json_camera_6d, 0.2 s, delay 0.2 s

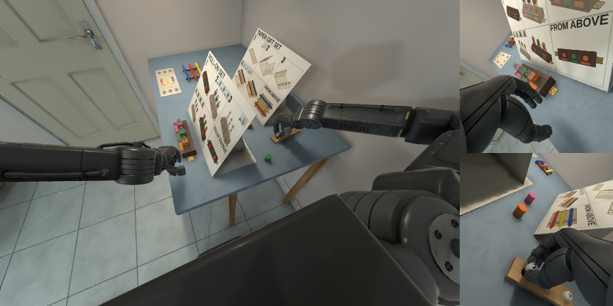R 213 -86 668, 0 58 82, -38 -75 53, 9, tips 13 28 104, 20 49 105, 5 50 105, -8 35 51, -18 34 46. L -178 44 504, 0 58 82, 5 82 -57, 36, tips 13 -15 104, 20 -63 105, 6 -63 105, -8 -34 55, -18 -32 50. Base. Camera 539, 0 -58 -82
{"right": {"position": [0.213, -0.086, 0.668], "rotation": [-0.924, 0.312, -0.221, -0.382, -0.754, 0.534], "gripper": 0.009, "thumb": [0.013, 0.028, 0.104], "index": [0.020, 0.049, 0.105], "middle": [0.005, 0.050, 0.105], "ring": [-0.008, 0.035, 0.051], "little": [-0.018, 0.034, 0.046]}, "left": {"position": [-0.178, 0.044, 0.504], "rotation": [0.999, -0.042, 0.031, 0.052, 0.817, -0.574], "gripper": 0.036, "thumb": [0.013, -0.015, 0.104], "index": [0.020, -0.063, 0.105], "middle": [0.006, -0.063, 0.105], "ring": [-0.008, -0.034, 0.055], "little": [-0.018, -0.032, 0.050]}, "base": [0.000, 0.000, 0.000]}

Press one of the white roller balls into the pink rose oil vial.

{"right": {"position": [0.213, -0.090, 0.662], "rotation": [-0.924, 0.311, -0.222, -0.382, -0.754, 0.534], "gripper": 0.000, "thumb": [0.014, 0.044, 0.098], "index": [0.018, 0.040, 0.102], "middle": [0.005, 0.041, 0.101], "ring": [-0.008, 0.035, 0.049], "little": [-0.018, 0.035, 0.044]}, "left": {"position": [-0.178, 0.044, 0.504], "rotation": [0.999, -0.043, 0.033, 0.054, 0.816, -0.575], "gripper": 0.036, "thumb": [0.013, -0.015, 0.104], "index": [0.020, -0.064, 0.105], "middle": [0.006, -0.063, 0.105], "ring": [-0.008, -0.034, 0.055], "little": [-0.017, -0.032, 0.050]}, "base": [0.000, 0.000, 0.000]}
